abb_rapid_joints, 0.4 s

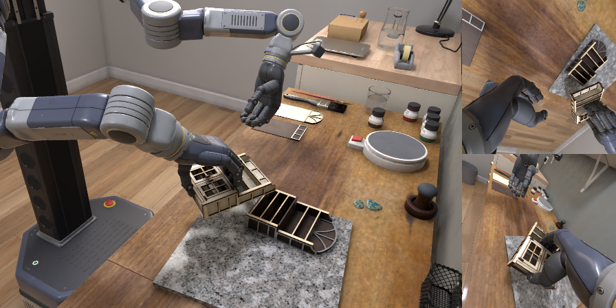R joints 39 57 -53 65 80 -73 -48, 607 -182 113, 6 16 -99, 54 83 17, 60, tips 16 9 124, 20 84 125, 3 84 125, -13 84 122, -28 83 109. L joints -27 78 81 54 -44 -108 53, 588 45 155, -21 -93 -32, -17 -29 94, 24, tips 15 -27 124, 21 -66 125, 4 -66 126, -12 -67 122, -28 -69 109. Torso joints 517. Camera 891 -687 548, -36 76 -54, 89 46 5
T_ROB_R: MoveAbsJ [39.0,57.4,-53.1,65.2,79.6,-72.9,-48.4], vmax, fine, tool0;
T_ROB_R: g_MoveTo 60.0;
T_ROB_R: Set_thumb [16.0,9.1,123.8];
T_ROB_R: Set_index [20.1,84.3,125.2];
T_ROB_R: Set_middle [3.4,84.0,125.1];
T_ROB_R: Set_ring [-12.9,83.5,121.8];
T_ROB_R: Set_little [-27.9,82.8,108.8];
T_ROB_L: MoveAbsJ [-27.1,78.1,80.9,54.1,-44.4,-107.7,52.6], vmax, fine, tool0;
T_ROB_L: g_MoveTo 23.8;
T_ROB_L: Set_thumb [14.7,-27.2,124.3];
T_ROB_L: Set_index [20.9,-65.9,124.9];
T_ROB_L: Set_middle [4.2,-66.1,125.6];
T_ROB_L: Set_ring [-12.4,-66.7,121.7];
T_ROB_L: Set_little [-27.6,-69.4,108.9];
Set_torso [517.3];

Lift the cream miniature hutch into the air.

T_ROB_R: MoveAbsJ [39.1,57.7,-52.4,62.9,88.9,-82.3,-64.9], vmax, fine, tool0;
T_ROB_R: g_MoveTo 44.9;
T_ROB_R: Set_thumb [13.0,50.1,114.8];
T_ROB_R: Set_index [21.1,60.3,122.2];
T_ROB_R: Set_middle [3.9,69.1,122.1];
T_ROB_R: Set_ring [-12.1,76.8,121.4];
T_ROB_R: Set_little [-26.8,79.1,109.0];
T_ROB_L: MoveAbsJ [-28.3,76.0,87.0,53.8,-41.2,-105.9,60.4], vmax, fine, tool0;
T_ROB_L: g_MoveTo 23.9;
T_ROB_L: Set_thumb [14.8,-26.9,124.3];
T_ROB_L: Set_index [20.9,-66.1,124.9];
T_ROB_L: Set_middle [4.2,-66.0,125.7];
T_ROB_L: Set_ring [-12.4,-66.6,121.7];
T_ROB_L: Set_little [-27.6,-69.8,108.9];
